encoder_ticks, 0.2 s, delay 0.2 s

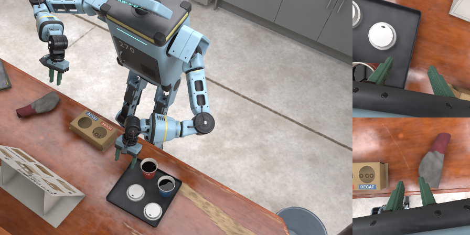R joints 76 69 -71 137 59 -79 -123, 391 -272 208, 38 7 -92, 18 -98 0, 30. L joints 62 45 -61 107 44 -85 -120, 501 250 114, 35 5 -93, 11 -99 -1, 72. Torso joints 492. Base. Camera 1171 820 1676, -53 -27 -80, -56 83 9
2909,2838,1242,3603,2724,1151,644,30,2748,2564,1357,3270,2547,1081,677,72,492,0,0,2048

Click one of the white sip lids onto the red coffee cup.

2910,2836,1242,3602,2724,1147,646,30,2781,2595,1394,3089,2656,1136,526,80,492,0,0,2048
